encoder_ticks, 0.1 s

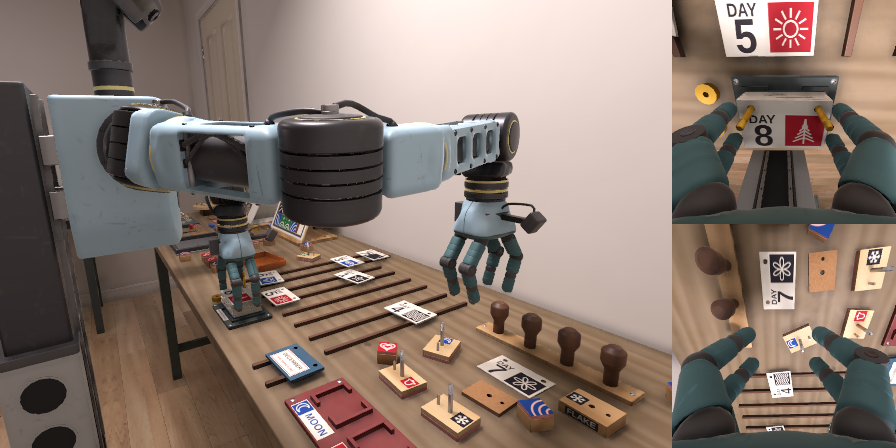R joints 77 71 -74 90 -94 94 20, 485 -419 126, 0 0 -100, -100 3 0, 55, tips 19 -36 131, 19 36 131, -19 36 131, -19 -36 131. L joints 84 9 -103 126 -103 83 28, 225 -27 45, 0 0 -100, -2 -100 0, 94, tips 19 55 131, 19 -55 131, -19 -55 131, -19 55 131. Torso joints 710. Base. Camera 7 -795 357, 50 84 -22, 85 -52 -4
2921,2854,1211,3070,975,3113,2276,55,19,-36,131,19,36,131,-19,36,131,-19,-36,131,2998,2149,878,3483,871,2992,2365,94,19,55,131,19,-55,131,-19,-55,131,-19,55,131,710,0,0,2048

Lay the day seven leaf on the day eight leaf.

2915,2855,1209,3043,972,3103,2248,56,19,-36,131,19,36,131,-19,36,131,-19,-36,131,3015,2151,910,3493,904,3011,2366,95,19,55,131,19,-55,131,-19,-55,131,-19,55,131,710,0,0,2048
